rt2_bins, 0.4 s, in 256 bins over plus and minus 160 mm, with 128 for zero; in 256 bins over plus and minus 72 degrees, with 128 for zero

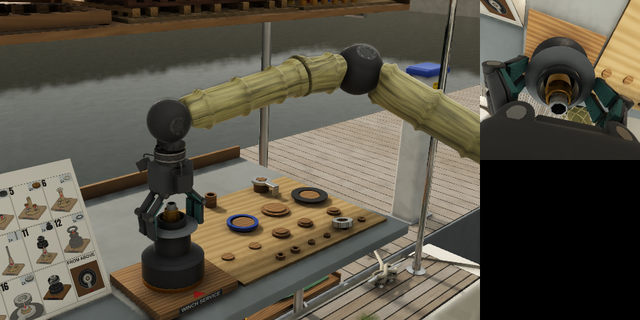R 806 166 145, 0 0 -100, -38 -92 0, 105. Camera 210 1055 684, 42 -84 -34, -89 -45 1

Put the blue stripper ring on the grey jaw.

0 128 128 128 128 128 128 0
